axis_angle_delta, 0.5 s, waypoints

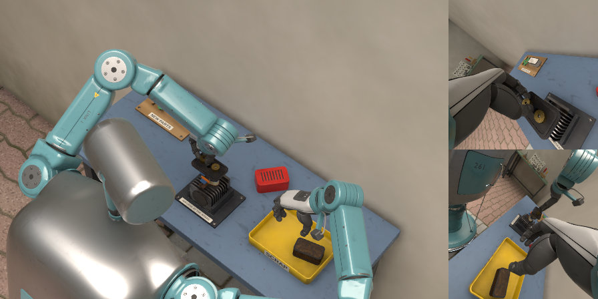R 438 -228 182, 0 0 -100, -1 100 0, 53, tips 15 13 125, 21 81 125, 4 80 126. L 459 72 167, 0 0 -100, -32 -95 0, 12, tips 15 -31 124, 22 -57 125, 4 -59 125. Base. Camera -411 -739 1680, 48 41 -78, 66 -75 1

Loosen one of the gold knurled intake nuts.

right position: 0.0 0.0 0.1; gripper: 5.3; thumb: 0.0 0.0 0.0; index: 0.0 0.0 0.0; middle: 0.0 0.0 0.0
left position: -0.1 0.2 0.2; rotation: 0.00 0.01 1.00 24.2; gripper: 1.5; thumb: 0.0 0.1 0.0; index: 0.0 -0.2 0.0; middle: 0.0 -0.1 0.0
base: 0.0 0.0 0.0
